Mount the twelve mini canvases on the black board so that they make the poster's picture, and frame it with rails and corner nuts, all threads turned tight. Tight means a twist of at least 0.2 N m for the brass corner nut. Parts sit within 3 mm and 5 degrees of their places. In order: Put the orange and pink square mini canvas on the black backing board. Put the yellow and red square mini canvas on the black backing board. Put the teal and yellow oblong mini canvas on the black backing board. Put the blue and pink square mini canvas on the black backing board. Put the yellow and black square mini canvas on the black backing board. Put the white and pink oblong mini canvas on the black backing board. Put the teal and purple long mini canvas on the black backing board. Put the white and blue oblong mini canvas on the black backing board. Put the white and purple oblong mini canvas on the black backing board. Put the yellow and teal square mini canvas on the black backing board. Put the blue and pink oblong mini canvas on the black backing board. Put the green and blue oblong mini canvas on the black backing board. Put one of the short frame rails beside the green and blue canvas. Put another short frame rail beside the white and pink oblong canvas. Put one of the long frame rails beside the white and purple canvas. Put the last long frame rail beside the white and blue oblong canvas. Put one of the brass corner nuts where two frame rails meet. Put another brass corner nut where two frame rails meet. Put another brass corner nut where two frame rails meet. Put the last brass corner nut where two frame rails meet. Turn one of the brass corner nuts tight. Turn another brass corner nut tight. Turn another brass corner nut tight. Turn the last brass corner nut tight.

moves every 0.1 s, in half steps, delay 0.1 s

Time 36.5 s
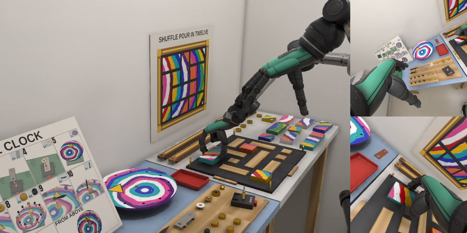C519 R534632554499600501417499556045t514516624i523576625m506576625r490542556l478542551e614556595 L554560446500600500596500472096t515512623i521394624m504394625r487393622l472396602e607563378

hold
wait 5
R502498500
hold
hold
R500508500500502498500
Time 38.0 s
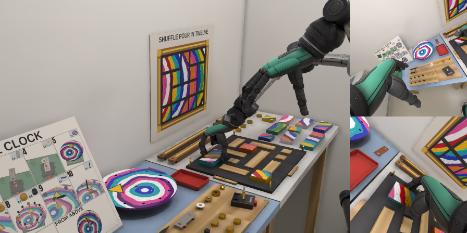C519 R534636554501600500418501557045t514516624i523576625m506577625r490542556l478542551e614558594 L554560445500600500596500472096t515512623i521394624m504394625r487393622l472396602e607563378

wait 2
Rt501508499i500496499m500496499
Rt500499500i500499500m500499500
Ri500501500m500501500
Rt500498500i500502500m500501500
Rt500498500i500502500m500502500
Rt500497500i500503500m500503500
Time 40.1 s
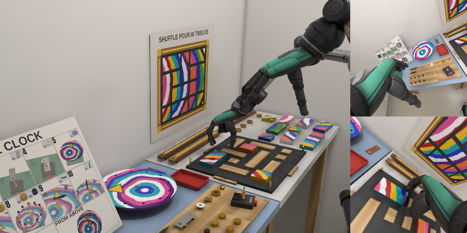C519 R547626566500600500418500557055t515512624i524581625m506582625r490541562l478539555e630551609 L554559445500600500596500472096t515512623i521394624m504394625r487393622l472396602e607563378

R597500594r500500502l500500503e619502564
R597500594r500500502e630506554
R597498594502498500500r500500502l501499502e643512543
R595498592r500500502
R595498594500500500500
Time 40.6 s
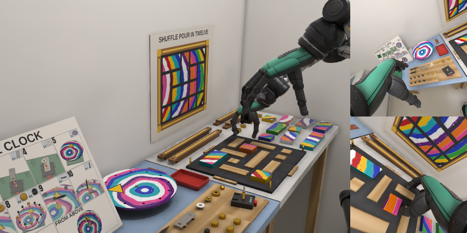C519 R571626590500600501417499556055t515512624i524581625m506582625r490541565l479539559e665554622 L554560445500600500596500472096t515512623i521394624m504394625r487393622l472396602e607563378

R593504592
R591512589500500500500
R573526570
R543544541
R517544515
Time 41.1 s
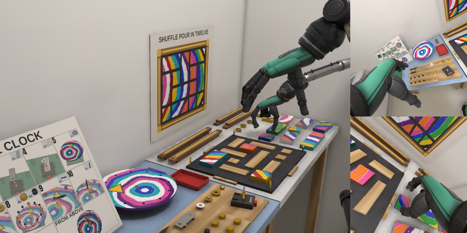C519 R593629611500600501417499556055t515512624i524581625m506582625r490541566l479539559e694560619 L554559445500600500596500472096t515512623i521394624m504394625r487393622l472396602e607563378

R502526504
hold
hold
R502500500
hold
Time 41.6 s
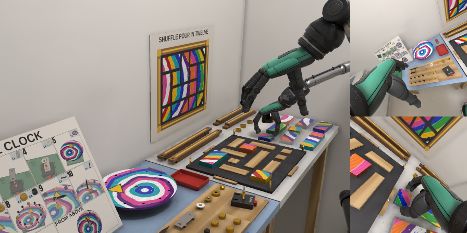C519 R594634612500600501417499556055t515512624i524581625m506582625r490541566l479539559e693560619 L554560445500600500596500472096t515512623i521394624m504394625r487393622l472396602e607563378

hold
hold
hold
R500502496t500499500i500502500m500501500
R500506494502498502500
R500516494
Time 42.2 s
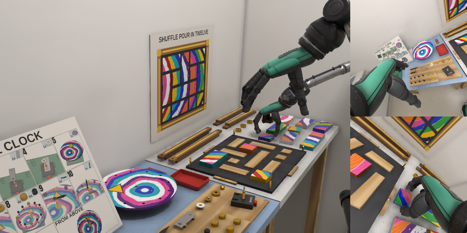C519 R594635611500600501417499556056t515511624i524582625m506582625r490541566l479539559e693560619 L554560445500600500596500472096t515512623i521394624m504394625r487393622l472396602e607563378

R500524498
R500520500
R502510500
hold
hold
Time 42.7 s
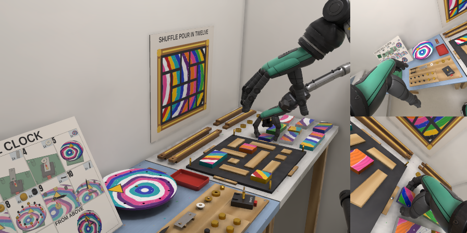C519 R594639611499600502417498556057t515511624i524583625m506583625r490541566l479539559e692560619 L554560445500600500596500472096t515512623i521394624m504394625r487393622l472396602e607563378

R500500500
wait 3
Rt500506500i500495500m500495500
hold
Ri500495500m500495500
Rt500504500i500495500m500495500
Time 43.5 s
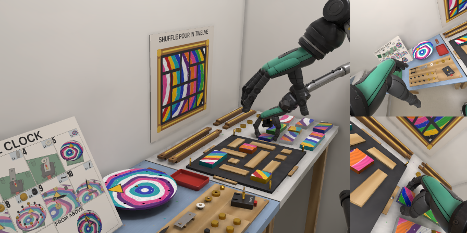C519 R594639611499600502417498556049t515515624i524579625m506579625r490541566l479539559e692560620 L554560445500600500596500472096t515512623i521394624m504394625r487393622l472396602e607563378

Rt500500501i500499500m500499500
Rt500506500i500498500m500498499
Rt501512499i500496500m500496499r500500497l500501498
Rt501516497i499494499m500494498l501500497
R500484500
R500456498500498500500t501515497i499491498m500491498r500500497l501501497
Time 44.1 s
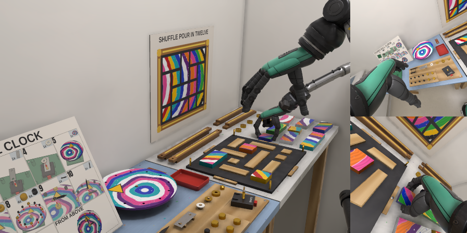C519 R594638611499600502417498556045t515517624i523578625m506578625r490541563l479539557e692560619 L554560445500600500596500472096t515512623i521394624m504394625r487393622l472396602e607563378

R499440482500484500500i500491499l501501498
R499440456500460500500r500500497l500500498
R501458434500442500500r500501497l500500498
R502480424500432500500
R502494420498428500500
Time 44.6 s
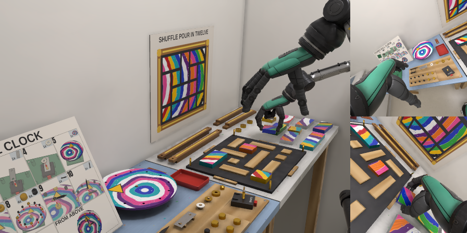C519 R594626599499600502403499523045t515517624i524577625m507577625r490541559l479540553e698560617 L554560445500600500596500472096t515512623i521394624m504394625r487393622l472396602e607563378

R500498418498426500500r500501498l500501498
R500500418500426500500
R502500418500428500500
R503500416498428498500r500501498l500501499
R503500416498426498500
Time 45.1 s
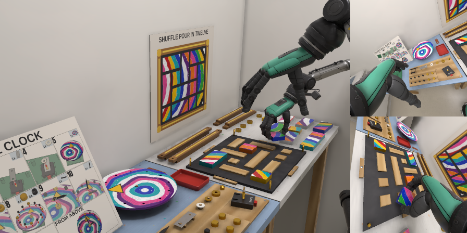C519 R595626578499600502409500459045t515517624i524577625m507577625r490542557l478541551e692559619 L554560445500600500596500472096t515512623i521394624m504394625r487393622l472396602e607563378

R500504418500426500500
R500506420500428500500
R501516434498442500500
R501536458498464500500e445498506
R503540482500484500500
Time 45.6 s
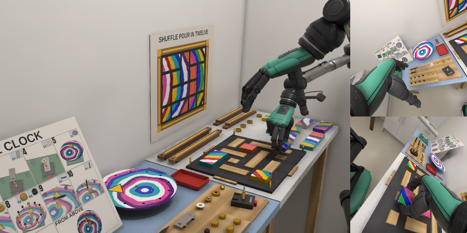C519 R595630561499600502443501418045t515517624i524577625m507577625r490543556l478542551e676559622 L554560445500600500596500472096t515512623i521394624m504394625r487393622l472396602e607563378

R502522496
hold
R500500500
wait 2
R500500500
R500502500
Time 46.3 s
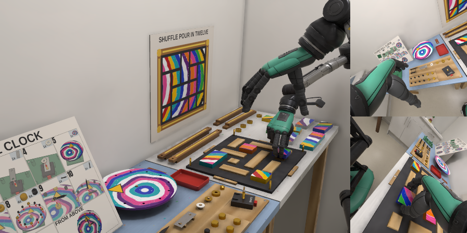C519 R595633560499600502444501417045t515517624i524577625m507577625r490543556l478542551e674559622 L554560445500600500596500472096t515512623i521394624m504394625r487393622l472396602e607563378

R500508500498500496500
R500516502498500494500
R500518502
R500516500
hold
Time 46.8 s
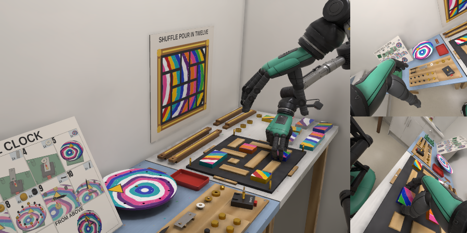C519 R595637560502600501444502417045t515517624i524577625m507577625r490543556l478542551e672559622 L554560445500600500596500472096t515512623i521394624m504394625r487393622l472396602e607563378

R500504500
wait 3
Rt501508499i499496499m500496499
Rt499500500i500500501m500499500
Rt500499500i500501500m500501500
Rt500499500i500502500m500502500
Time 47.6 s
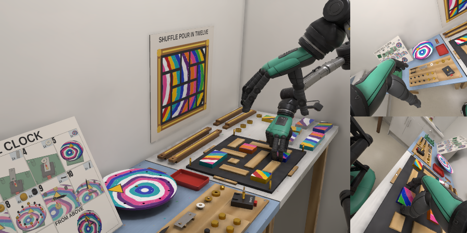C519 R595637560502600501444502417047t515515624i524577626m507577625r490543556l478542551e672559622 L554560445500600500596500472096t515512623i521394624m504394625r487393622l472396602e607563378

Rt500499500i500503500m500503500
Rt500498500i500503500m500503500
Rt500497500i500504500m500504500
Rt500498500
Ri500503500m500503500
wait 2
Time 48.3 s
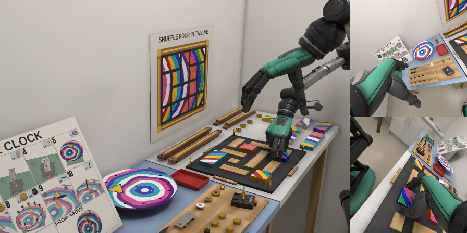C519 R595637560502600501444502417055t515512624i524582625m507582625r490543556l478542551e672559622 L554560445500600500596500472096t515512623i521394624m504394625r487393622l472396602e607563378

Rm500501501
R500482502
R502454506500502500500
R504440530500512500500m500499500r500498502l500499502
R510448573500530500500i500499500r500499504l500499503
R516468608500546500500r500497505l501497504
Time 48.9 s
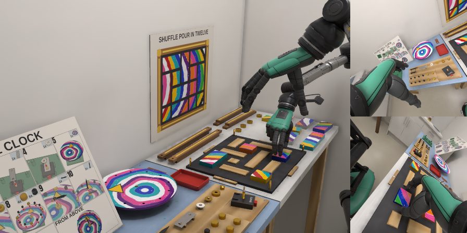C519 R595629564501600501440502420056t515512624i524583625m507583625r490542557l478541552e682558622 L554560445500600500596500472096t515512623i521394624m504394625r487393622l472396602e607563378

R518484626500554500500r500499506l501499505
R518496634500556500500e591510471
R517500636500558500500r500500504l500500503e577514468
R518500634502558500500e562514473
R520500634502556500500r500500502l500500502e548506478
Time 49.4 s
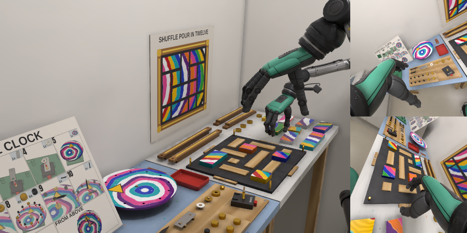C519 R600625597501600499409500458055t515511624i524582625m507582625r490540564l478539558e704561615 L554560445500600500596500472096t515512623i521394624m504394625r487393622l472396602e607563378

R520502634502556500500r500500502e533504483
R520500634502556500500e523500488
R518498634502558500500e513502493
R518498634502558500500e504500498
R518500634504556500500e496500504
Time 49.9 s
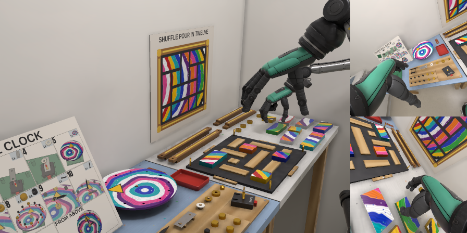C519 R605626631500600499400500507055t515511624i524582625m507582625r490540566l478539559e709561612 L554560445500600500596500472096t515512623i521394624m504394625r487393622l472396602e607563378

R518498634504556500500e487496509
R516502632504556500500e477494514
R516510628502554500500e469494518
R512526601502544500500e465496517
R505544559502526500500e471500512
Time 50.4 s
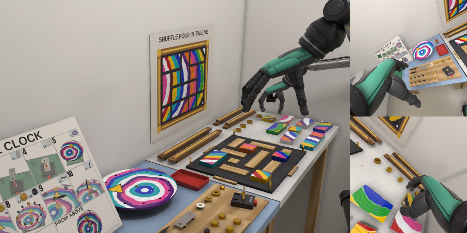C519 R610627664500600499415500553055t515511624i524582625m507582625r490540566l478539559e704560615 L554560445500600500596500472096t515512623i521394624m504394625r487393622l472396602e607563378

R500544522504510500500
R500526504
hold
hold
hold
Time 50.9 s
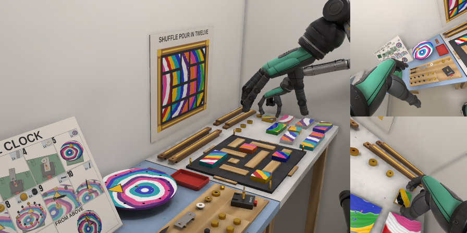C519 R610634669499600501420499560055t515511624i524582625m507582625r490540566l478539559e701561616 L554560445500600500596500472096t515512623i521394624m504394625r487393622l472396602e607563378

hold
hold
R500500500
R498500500
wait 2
R500500500
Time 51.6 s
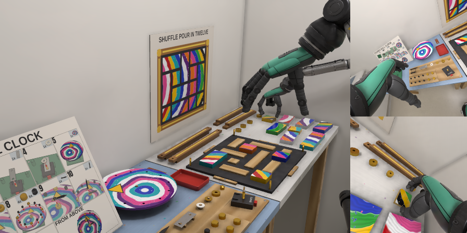C519 R610634669499600501420499560055t515511624i524582625m507582625r490540566l478539559e701560616 L554560445500600500596500472096t515512623i521394624m504394625r487393622l472396602e607563378

hold
R500502498t500499500i500501500m500501500
R502516498
R502530498498500498500
R502526500
R500512500
hold
